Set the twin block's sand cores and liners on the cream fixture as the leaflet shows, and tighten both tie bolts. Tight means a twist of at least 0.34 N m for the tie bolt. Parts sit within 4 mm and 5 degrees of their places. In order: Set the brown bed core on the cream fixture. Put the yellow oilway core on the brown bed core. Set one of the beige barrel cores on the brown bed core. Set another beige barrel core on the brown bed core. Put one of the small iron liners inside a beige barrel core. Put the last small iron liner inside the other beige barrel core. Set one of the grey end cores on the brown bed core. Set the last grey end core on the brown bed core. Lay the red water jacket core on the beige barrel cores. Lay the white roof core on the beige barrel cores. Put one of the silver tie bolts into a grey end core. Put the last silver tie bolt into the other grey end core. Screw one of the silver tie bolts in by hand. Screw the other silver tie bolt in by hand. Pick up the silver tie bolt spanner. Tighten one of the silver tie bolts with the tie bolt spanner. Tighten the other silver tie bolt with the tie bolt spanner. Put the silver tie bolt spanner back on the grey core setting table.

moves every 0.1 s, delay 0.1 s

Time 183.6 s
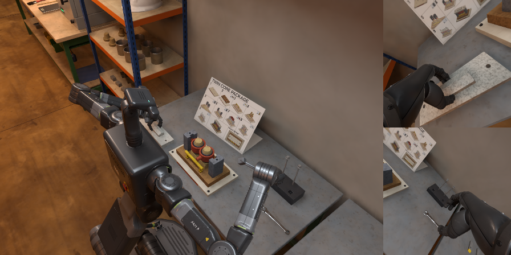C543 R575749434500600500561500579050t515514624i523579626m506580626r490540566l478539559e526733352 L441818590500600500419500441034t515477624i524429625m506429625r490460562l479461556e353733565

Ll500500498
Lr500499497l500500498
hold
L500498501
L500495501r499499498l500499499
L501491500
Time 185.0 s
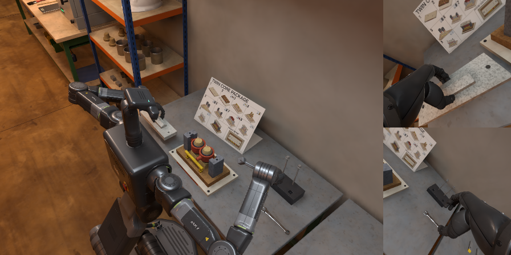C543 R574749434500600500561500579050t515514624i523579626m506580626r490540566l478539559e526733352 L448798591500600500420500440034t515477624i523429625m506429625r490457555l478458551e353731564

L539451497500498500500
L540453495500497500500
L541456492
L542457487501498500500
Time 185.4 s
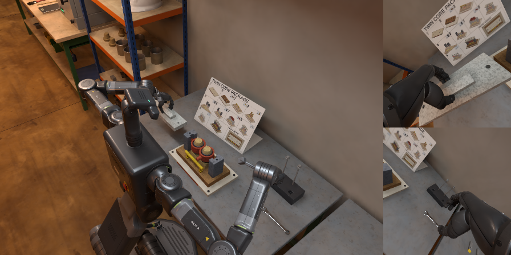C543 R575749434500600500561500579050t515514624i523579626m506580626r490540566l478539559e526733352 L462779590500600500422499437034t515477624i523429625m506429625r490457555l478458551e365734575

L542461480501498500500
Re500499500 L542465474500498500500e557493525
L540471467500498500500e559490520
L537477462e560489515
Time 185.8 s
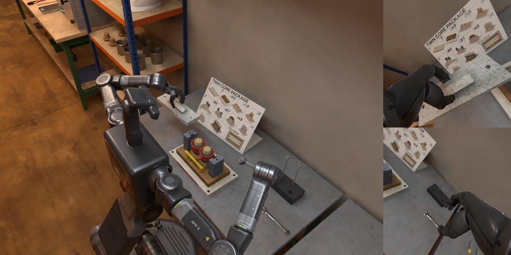C543 R575749434500600500561500579050t515514624i523579626m506580626r490540566l478539559e526733352 L480765582499600500424499435034t515477624i523429625m506429625r490457555l478458551e387733587

L535484455e561490511
L532489453e563487504
L529494451e560487500
L527497450
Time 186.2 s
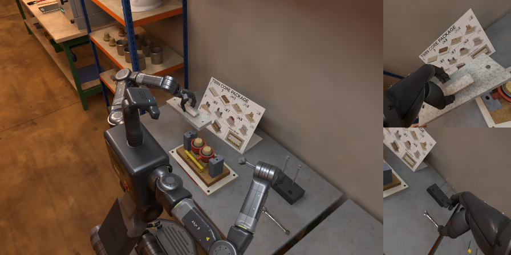C543 R575750434500600500561500579050t515514624i523579626m506580626r490540566l478539559e526733352 L495759565499600500425500434034t515477624i523429625m506429625r490457555l478458551e413729592

L525500448500502500500
L523501449500503499500
L519503450499503499500e551488482
L516505453499504500500e545483479
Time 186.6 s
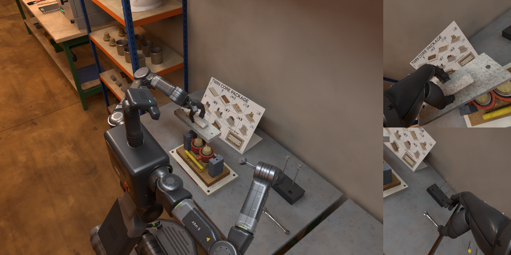C543 R575750434500600500561500579050t515514624i523579626m506580626r490540566l478539559e526733352 L506760544500600501423500436034t515477624i523429625m506429625r490457555l478458551e438725588

L513507460500504500500e537488482
L509510469500504500500e529500486
L505512481e518505492
L501512490e510505496
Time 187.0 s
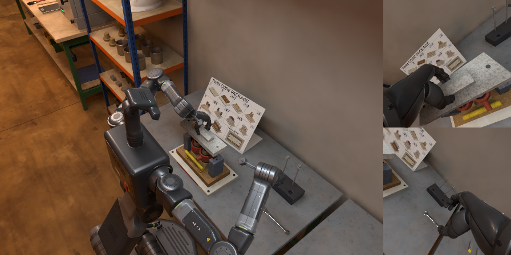C543 R575750434500600500561500579050t515514624i523579626m506580626r490540566l478539559e526733352 L513765526499600501420500440034t515477624i523429625m506429625r490457555l478458551e454722581

L499507497e504504499
Le502502499
hold
hold
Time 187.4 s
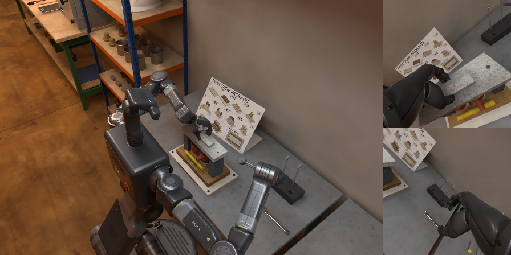C543 R575750434500600500561500579050t515514624i523579626m506580626r490540566l478539559e526733352 L513769524499600500420500440034t515477624i523429625m506429625r490457555l478458551e457725579

hold
hold
L498495500
L497495500
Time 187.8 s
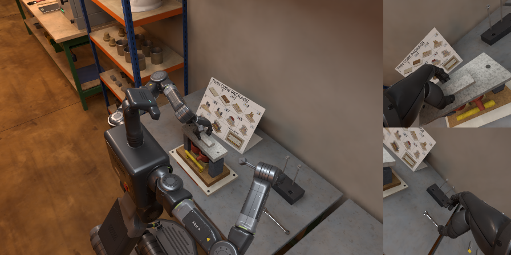C543 R575750434500600500561500579050t515514624i523579626m506580626r490540566l478539559e526733352 L513769524499600500420500440034t515477624i523429625m506429625r490457555l478458551e457725579

L497495500
hold
hold
L498497500
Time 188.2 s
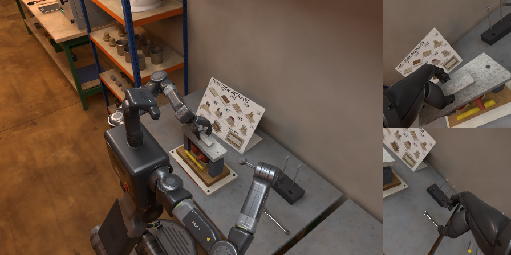C543 R575750434500600500561500579050t515514624i523579626m506580626r490540566l478539559e526733352 L513769524499600500420500440034t515477624i523429625m506429625r490457555l478458551e457724579

L498499500499501499500
L498501500
L498501501
L498501501499500499500
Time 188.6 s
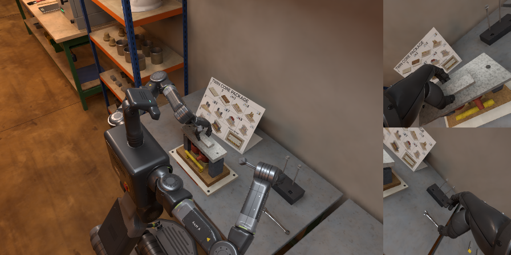C543 R575750434500600500561500579050t515514624i523579626m506580626r490540566l478539559e526733352 L513771523500600499419500441034t515477624i523429625m506429625r490457555l478458551e457725580

L498501500
L498501500
L498501500
L499501500499500499500
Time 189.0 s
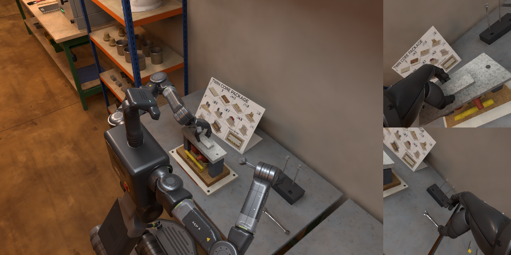C543 R575750434500600500561500579050t515514624i523579626m506580626r490540566l478539559e526733352 L513773524501600499419500441034t515477624i523429625m506429625r490457555l478458551e456727580

L499501500
L498501501
L498501501
L498501500e501500499
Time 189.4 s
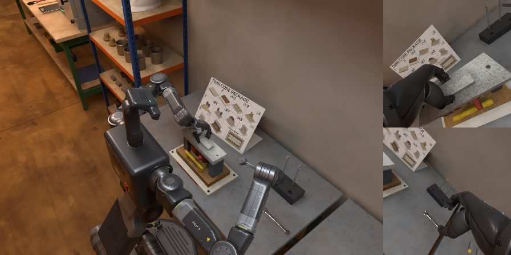C543 R575750434500600500561500579050t515514624i523579626m506580626r490540566l478539559e526733352 L513775524501600498419500441034t515477624i523429625m506429625r490457555l478458551e456729581

L499501500e501499499
L499499500e501500499
Le500499500
hold
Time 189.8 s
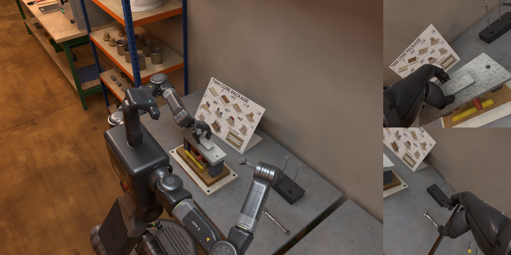C543 R575750434500600500561500579050t515514624i523579626m506580626r490540566l478539559e526733352 L513776524501600498419500441034t515477624i523429625m506429625r490457555l478458551e456729581

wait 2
Rt500499500i500502500m500499500
Rt500494501i499508501m499489495
Rt500485501i496517501m499471479
Rt500478499i494522498m500466459
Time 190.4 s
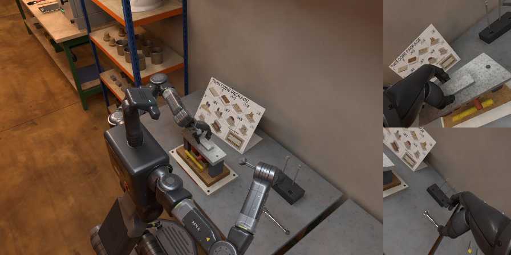C543 R575750434500600500561500579052t515513625i523582626m506577625r490540566l478539559e526732352 L513776524501600498419500441034t515477624i523429625m506429625r490457555l478458551e456729581

Rt500480498i493518497m500478461
Ri498510497m500493473
Ri498504499m501498490
Rm501499493
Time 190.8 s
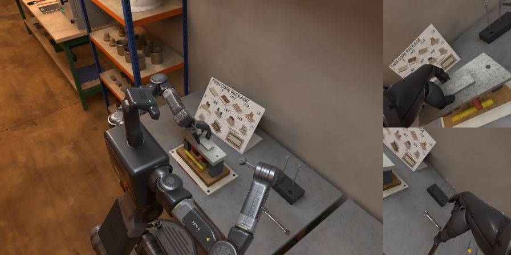C543 R575750434500600500561500579071t515489624i516605624m506545581r490540566l478539559e526732352 L513776524501600498419500441034t515477624i523429625m506429625r490457555l478458551e456729581

hold
L499496500
hold
hold
hold
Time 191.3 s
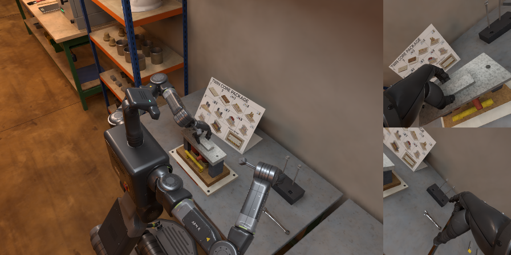C543 R575750434500600500561500579072t515488623i516606624m507544574r490540566l478539559e526732352 L513776523501600498419500441034t515477624i523429625m506429625r490457555l478458551e456729581

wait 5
L498499500t502474493i499514497m500513496
Lt500496499i500502499m500502499
Lt500501500i500499500m500499500
Lt500501500i500499500m500499500
Lt500502500i500499500m500499500
Lt500502500i500498500m500498500
Lt500508500i500493500m500493500r500501502l500501502
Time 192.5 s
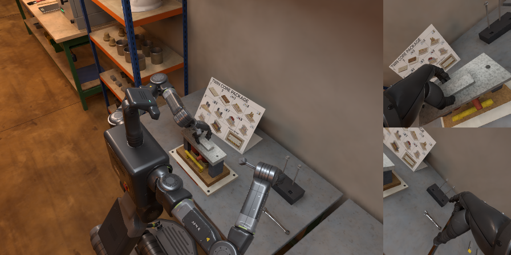C543 R575750434500600500561500579072t515488623i516606624m507544574r490540566l478539559e526732352 L513776523502600498419500441039t515480625i524426626m506426626r490457555l478458551e456729581

L499500501t500505500i500493500r500501504l500501503
Lt500503500i500496500m500496500r500502508l501502506
Lt500499500i500501500m500501500l501501503
R500496502t500509501i500496501 L499496501i500503500m500503500r500501503
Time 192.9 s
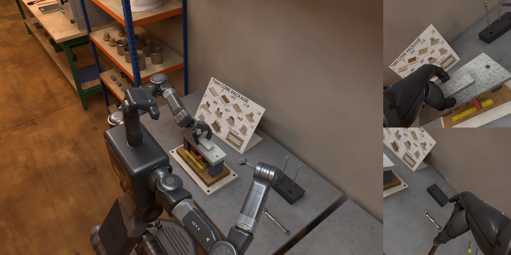C543 R575750434500600500561500579072t515488623i516606624m507544574r490540566l478539559e526732352 L512776523501600498419500441051t515485625i524419626m506420626r490459560l478460554e456729581

R502490505500502500500t500514501i500490501 L499488501r500500502l500500502
R506488512500504500500t500515501i500489501 L499480501r500500502
R513495523500505500500t499512500i499487500 L499475501
R520502533500505500500t499513500i499487500 L496472506500501500500r500500502l500500502
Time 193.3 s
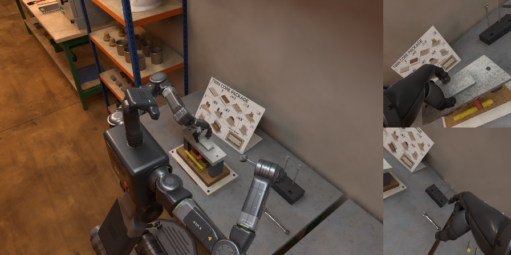C543 R576747436500600501563500577054t515501624i516596625m507544574r490540566l478539559e529733355 L512772523501600498419500441047t515484625i524422626m506422626r490460564l478460557e456727581

R526506540500505500500t500514500i500486500 L490470516500502500500
R530506544499505500500t500513500i500487500 L483471527500502500500
R530505544499505499500t500511500i500487500 L477474536500502501500
R531505544500506499500t500509500i500488500 L474478542501503501500l501501501e446497519
